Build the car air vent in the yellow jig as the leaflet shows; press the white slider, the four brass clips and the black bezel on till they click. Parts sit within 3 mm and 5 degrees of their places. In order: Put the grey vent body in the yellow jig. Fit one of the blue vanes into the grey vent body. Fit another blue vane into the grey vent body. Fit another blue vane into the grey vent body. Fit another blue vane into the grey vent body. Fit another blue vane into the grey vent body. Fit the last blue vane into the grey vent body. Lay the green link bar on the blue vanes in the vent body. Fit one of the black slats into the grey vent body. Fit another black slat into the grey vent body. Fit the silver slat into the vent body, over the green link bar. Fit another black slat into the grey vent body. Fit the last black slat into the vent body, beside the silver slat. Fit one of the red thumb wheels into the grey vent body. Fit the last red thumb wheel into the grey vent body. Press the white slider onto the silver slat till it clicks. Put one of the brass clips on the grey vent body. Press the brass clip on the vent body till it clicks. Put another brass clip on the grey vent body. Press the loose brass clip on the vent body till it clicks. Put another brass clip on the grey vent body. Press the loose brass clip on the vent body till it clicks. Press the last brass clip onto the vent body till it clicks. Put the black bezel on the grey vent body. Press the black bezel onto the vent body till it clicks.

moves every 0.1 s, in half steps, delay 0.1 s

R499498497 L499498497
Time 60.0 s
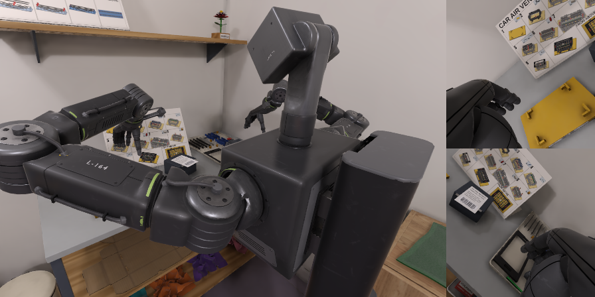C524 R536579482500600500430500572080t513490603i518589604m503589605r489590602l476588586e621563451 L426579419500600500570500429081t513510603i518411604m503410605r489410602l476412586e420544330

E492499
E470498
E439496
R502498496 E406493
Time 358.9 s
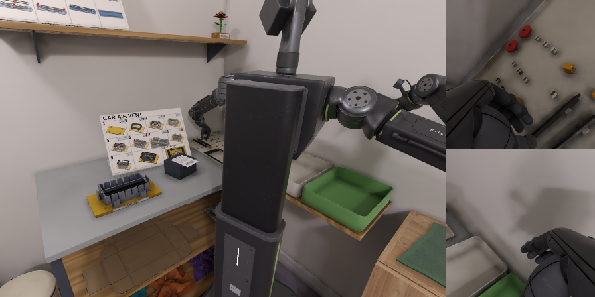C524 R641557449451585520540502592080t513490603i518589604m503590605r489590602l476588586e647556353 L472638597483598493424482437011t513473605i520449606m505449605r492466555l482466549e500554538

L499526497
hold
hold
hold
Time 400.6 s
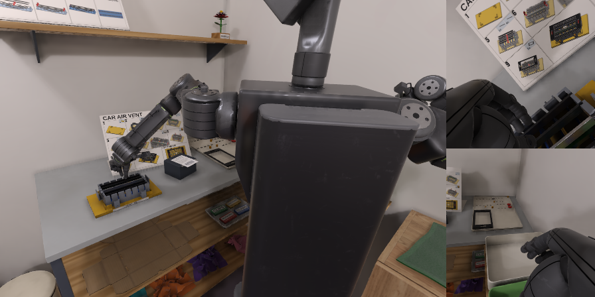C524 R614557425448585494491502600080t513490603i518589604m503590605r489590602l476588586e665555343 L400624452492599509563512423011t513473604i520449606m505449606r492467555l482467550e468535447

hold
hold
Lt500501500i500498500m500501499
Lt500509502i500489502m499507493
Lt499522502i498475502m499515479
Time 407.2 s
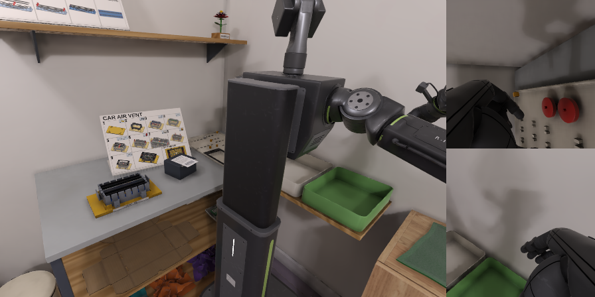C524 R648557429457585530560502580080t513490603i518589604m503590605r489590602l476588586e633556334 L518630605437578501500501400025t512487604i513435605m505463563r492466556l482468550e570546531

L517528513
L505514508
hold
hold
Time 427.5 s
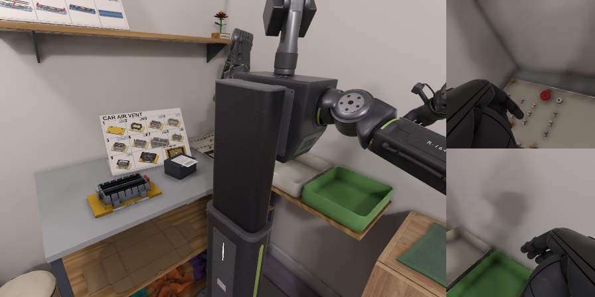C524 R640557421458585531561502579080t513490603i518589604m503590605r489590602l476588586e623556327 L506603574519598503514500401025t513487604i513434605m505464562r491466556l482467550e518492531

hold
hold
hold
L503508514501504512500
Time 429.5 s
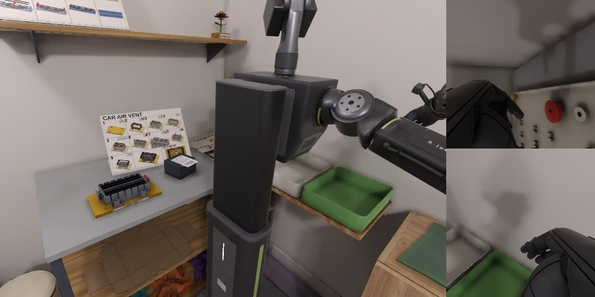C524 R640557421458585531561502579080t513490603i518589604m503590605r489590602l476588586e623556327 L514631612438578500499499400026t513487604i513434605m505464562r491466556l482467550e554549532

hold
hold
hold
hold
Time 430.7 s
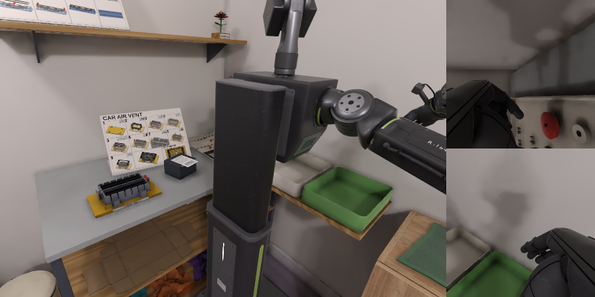C524 R640557421458585531561502579080t513490603i518589604m503590605r489590602l476588586e623556327 L515635615436577500499500400026t513487604i513434605m505464562r491466556l482467550e549556533

L510530501
L498528498
L492524497
L492516499
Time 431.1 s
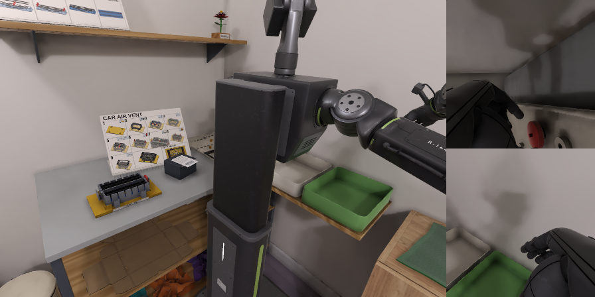C524 R640557421458585531561502579080t513490603i518589604m503590605r489590602l476588586e623556327 L517640616436577500499500400026t513487604i513434605m505464562r491466556l482467550e547561533

L494508500
hold
hold
Lt500497500i500503500
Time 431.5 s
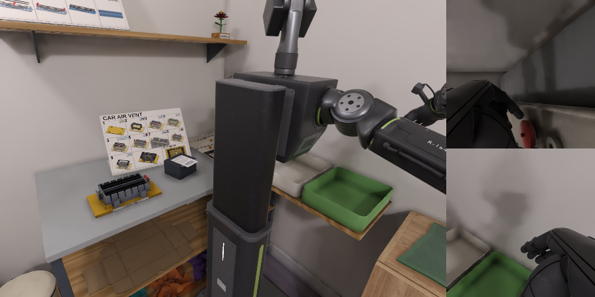C524 R640557421458585531561502579080t513490603i518589604m503590605r489590602l476588586e623556327 L516642616436577500499500400026t513487604i513434605m505464562r491466556l482467550e546562533

Lt500495500i500505500
hold
Lt500496500i500505500
Lt500497500i500505500
Lt500497500
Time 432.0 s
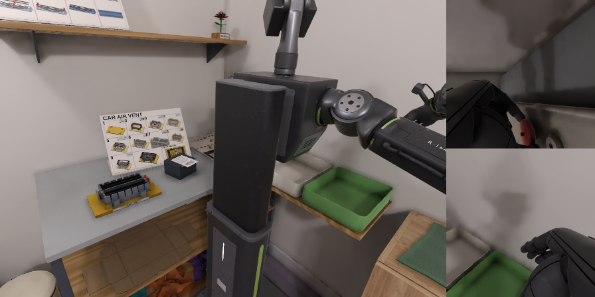C524 R640557421458585531561502579080t513490603i518589604m503590605r489590602l476588586e623556327 L516642616436577500499500400018t513482604i513440605m505464562r491466556l482467550e546562533

Lt499500500i500501500
Lt500495499i501505499m500500499r500500499l501500499
Lt501493499i501507499m500500497r500500497l501500498
Lt501492499i501508499
Lm500500497l500500498
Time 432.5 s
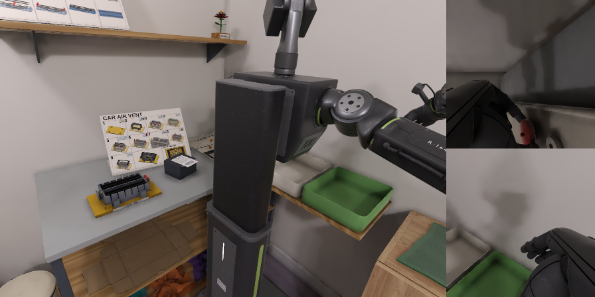C524 R640557421458585531561502579080t513490603i518589604m503590605r489590602l476588586e623556327 L516642616436577500499500400017t512482604i513441605m505464561r491466555l482467549e546562533

Lt501492499i501508498m500500497r500500498l500500498
Lr500500498
L498490498m500500497r500500498l501500498
L498472498
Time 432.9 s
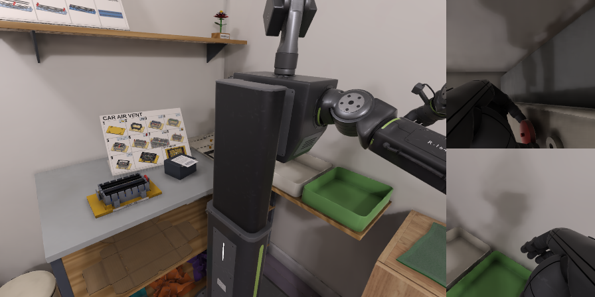C524 R640557421458585531561502579080t513490603i518589604m503590605r489590602l476588586e623556327 L516642616436577500499500400016t513481605i513442605m505464557r492466552l482467547e546562533

L498456498r500499498l500499498
L498450498m500499498
L498458498
hold
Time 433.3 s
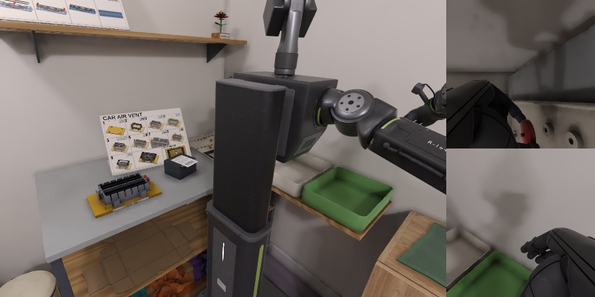C524 R640557421458585531561502579080t513490603i518589604m503590605r489590602l476588586e623556327 L516636616436577501499500400016t513482605i513442605m505463555r492466550l482466545e549556533

L498488500r500499499l500499499
hold
hold
hold
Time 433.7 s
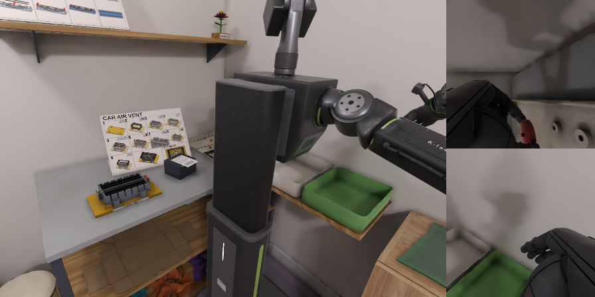C524 R640557421458585531561502579080t513490603i518589604m503590605r489590602l476588586e623556327 L516633616436577500499500400017t513482605i513442605m505463554r492465549l482465544e550554533

L495484486
L490468469
L477456450497504492500
L464454435493510482500
L451458423492514471500
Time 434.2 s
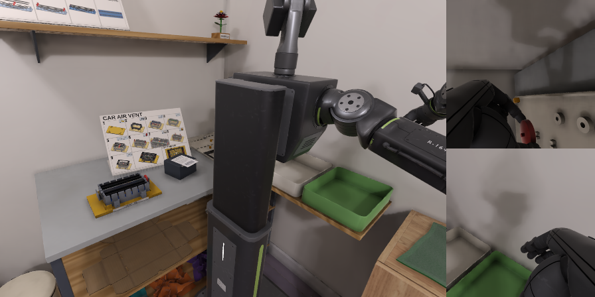C524 R640557422458585531561502579080t513490603i518589604m503590605r489590602l476588586e623556327 L514629611438578501498499400017t513481605i513442605m505463554r492465549l482465544e556544531

L442464416488516467500
L440466412488518463500
L442468412487518461500
L450468416487518461500e422404527
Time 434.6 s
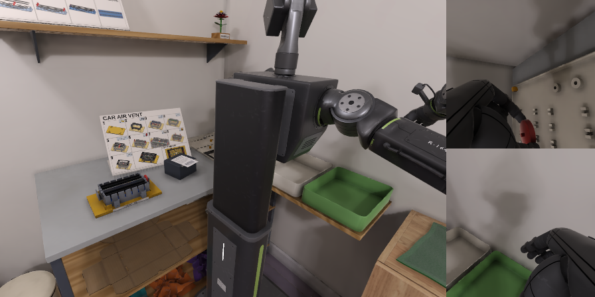C524 R640557421458585531561502579080t513490603i518589604m503590605r489590602l476588586e623556327 L506623599451587502489496401017t513482605i513442605m505463554r492465549l482465544e554531533

L457466419487518461500e410410524
L469460422493512459500e419418515
L481454425499506458500
L497448432507500458500
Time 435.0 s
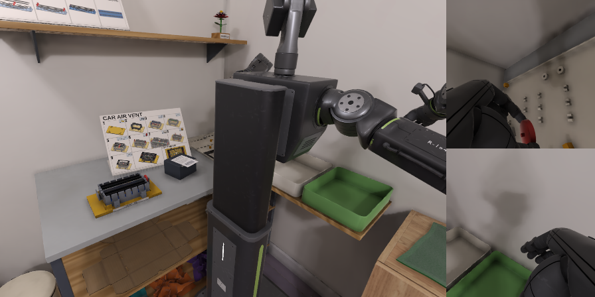C524 R640557421458585531561502579080t513490603i518589604m503590605r489590602l476588586e623556327 L500617586472596501477494403017t513482605i513442605m505463554r492465549l482465544e542516536

L510442439511494459500
L520438443513492459500
L528438448515490461500e459436479
L527446458512492465500
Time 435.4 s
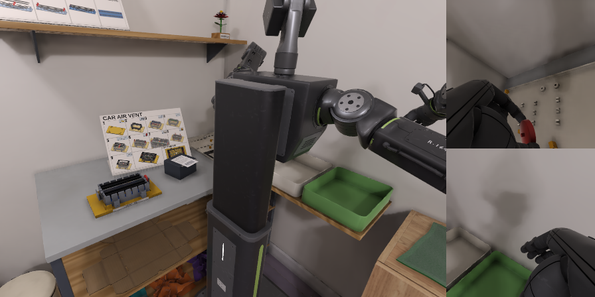C524 R640557421458585531561502579080t513490603i518589604m503590605r489590602l476588586e623556327 L501608575495600506479505402017t513482605i513442605m505463554r492465549l482465544e534505535

L522456467510494473500
L513472479507496482500
Lt502491498i500506499
hold
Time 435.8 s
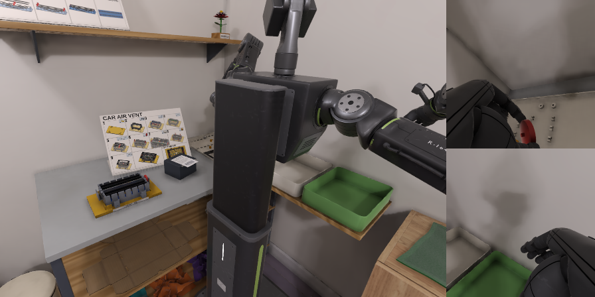C524 R640557421458585531561502579080t513490603i518589604m503590605r489590602l476588586e623556327 L506600569511599513484514402017t513482605i513442605m505463554r492465549l482465544e529497532

L498500500
hold
Lt500493498i501508498
B498500503
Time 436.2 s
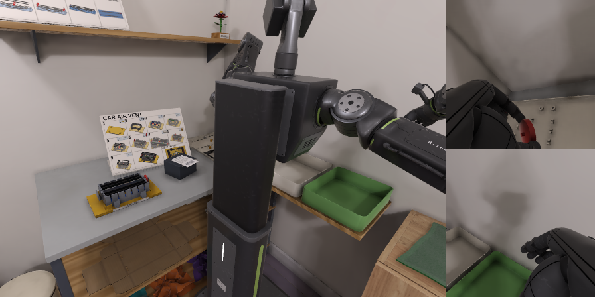C524 R640557421458585531561502579080t513490603i518589604m503590605r489590602l476588586e623556327 L506600569512598514485515402016t514481604i512441606m505463554r492465549l482465544e529496532

B491499510
B480497521
L495496494500500498500 B469496532
B460495542
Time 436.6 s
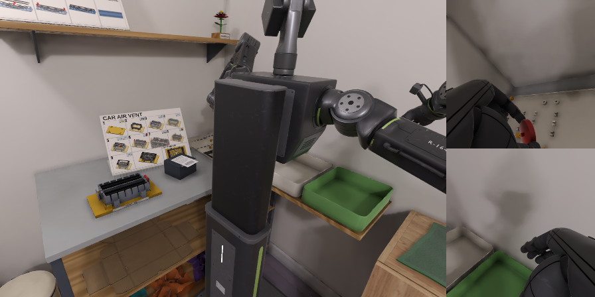C524 R638557423456585529559502581080t513490603i518589604m503590605r489590602l476588586e623556326 L500600565512598514488515402016t514481604i512442605m505463554r492465549l482465544e522496528

B453493550
B446491558
L502500500t499492499 B440490564
B437489568
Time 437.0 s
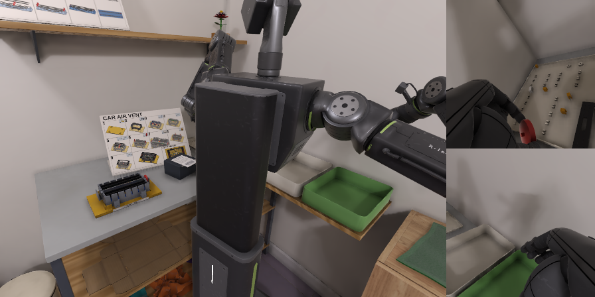C524 R620557421452585521544502590080t513490603i518589604m503590605r489590602l476588586e623556324 L459600537510598515505515401016t514481604i512442605m505463554r492465549l482465544e484496502

B435489570
B434489571
B436489569
B439489566
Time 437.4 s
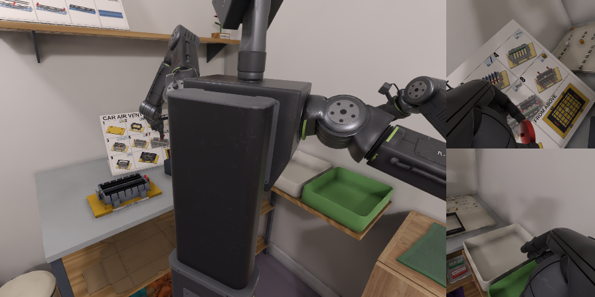C524 R603557416449585512526502597080t513490603i518589604m503590605r489590602l476588586e624556322 L423600501507598517524515404016t513481604i512442605m505463554r492465549l482465544e457496475

B444491561
B450492554
B457493545
B466495536
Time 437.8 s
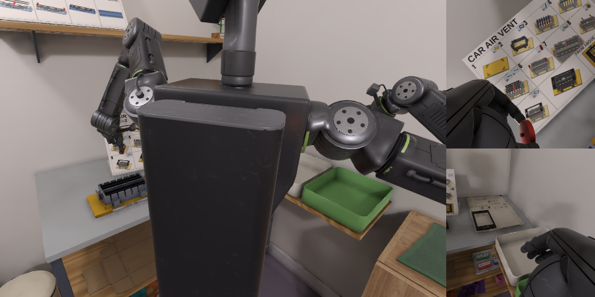C524 R587557408448585503508502600080t513490603i518589604m503590605r489590602l476588586e625556320 L394599458504598518541515410016t513481604i512442605m505463554r492465549l482465544e433496440

B476497526
B486499515
hold
hold
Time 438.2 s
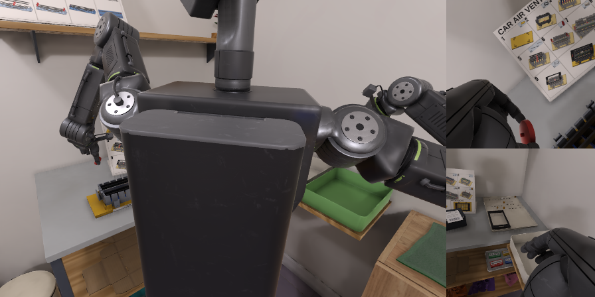C524 R580557403448585498499502600080t513490603i518589604m503590605r489590602l476588586e626556319 L384599436502598519549516414016t513481604i512442605m505463554r492465549l482465544e424496422

hold
hold
hold
hold
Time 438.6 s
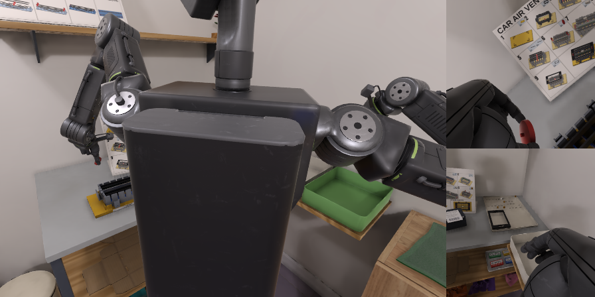C524 R580557405448585498499502600080t513490603i518589604m503590605r489590602l476588586e625556319 L384600438502598518548515414016t513481604i512442605m505463554r492465549l482465544e424496422

hold
hold
L494492500501498487500
L490484499500494473500
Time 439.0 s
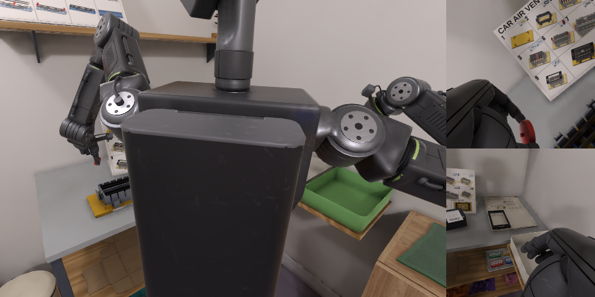C524 R580557404448585498499502600080t513490603i518589604m503590605r489590602l476588586e625556319 L384600437502598518548515414016t513481604i512442605m505463554r492465549l482465544e424496422

L486476498501492463500
L484474497501490457500
L484478497501490457500e449474446
L486484498500490455500
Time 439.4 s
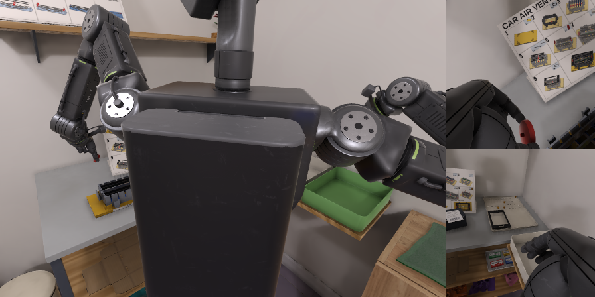C524 R580557404448585498499502600080t513490603i518589604m503590605r489590602l476588586e625556319 L383596438522596519555504416016t513481604i512442605m505463554r492465549l482465544e417491414

L487496496499490456500
L488510495502490456500
L492532490512492463500
L496556486525492469500
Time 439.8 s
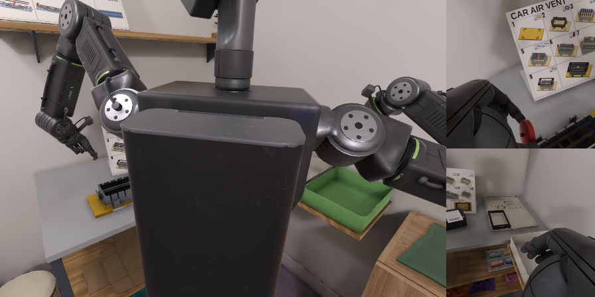C524 R580557404448585498499502600080t513490603i518589604m503590605r489590602l476588586e625555319 L382596438545587522559490420016t513481604i512442605m505463554r492465549l482465544e407493408

L500586482534492474500
L502608480537490477500e383624435
L503614479536490478500
L503606476530492481500
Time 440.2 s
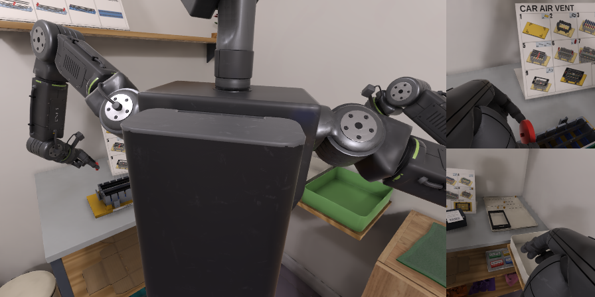C524 R580557404448585498499502600080t513490603i518589604m503590605r489590602l476588586e625556319 L382607436555575536560494420016t513481604i512442605m505463554r492465549l482465544e393505402

L500582473521494489500
L496558472
L496534478
hold
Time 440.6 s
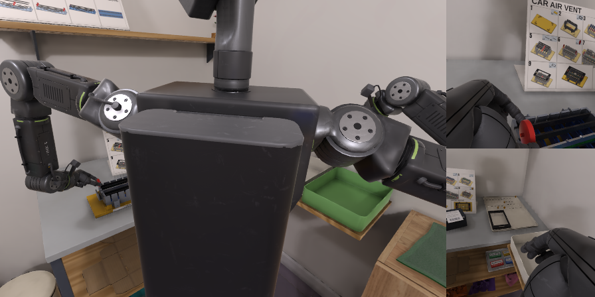C524 R580557404448585498499502600080t513490603i518589604m503590605r489590602l476588586e625556319 L382623432560564548563500422016t513481604i512442605m505463554r492465549l482465544e381524391

L500504494500500500500
hold
hold
hold
L500506500500502500500
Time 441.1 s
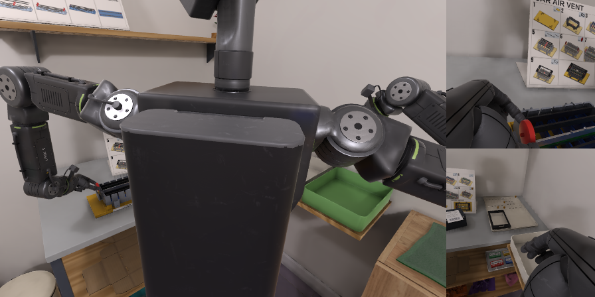C524 R580557404448585498499502600080t513490603i518589604m503590605r489590602l476588586e626556319 L382625431560564548563500422016t513481604i512442605m505463554r492465549l482465544e380527389

L499512499501504499500
L499518499e489524477
L499520499e487524470
L501522499e489526474
